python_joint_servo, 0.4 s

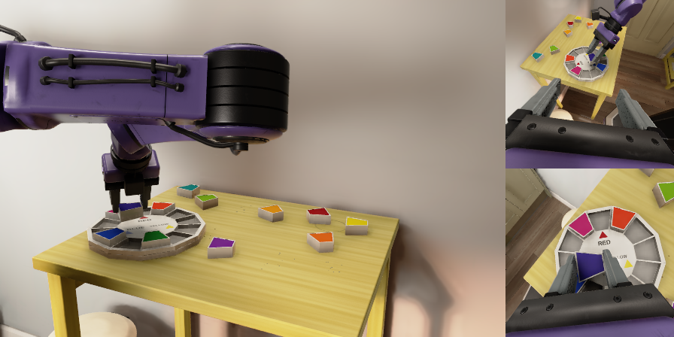R joints 88 84 75 134 50 53 10, 451 -232 81, 47 31 -83, 56 -83 0, 44. L joints 111 58 71 119 127 45 -68, 448 36 250, 5 -83 -56, -100 1 -10, 94. Torso joints 706. Camera -326 -632 382, 95 19 -27, 20 -98 0
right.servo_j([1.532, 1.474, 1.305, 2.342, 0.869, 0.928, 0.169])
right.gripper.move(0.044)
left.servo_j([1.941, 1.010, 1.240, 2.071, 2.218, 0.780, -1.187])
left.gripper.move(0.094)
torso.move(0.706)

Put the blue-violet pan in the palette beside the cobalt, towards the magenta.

right.servo_j([1.432, 1.351, 1.350, 2.407, 0.645, 0.991, 0.414])
right.gripper.move(0.039)
left.servo_j([1.942, 1.009, 1.242, 2.071, 2.219, 0.782, -1.186])
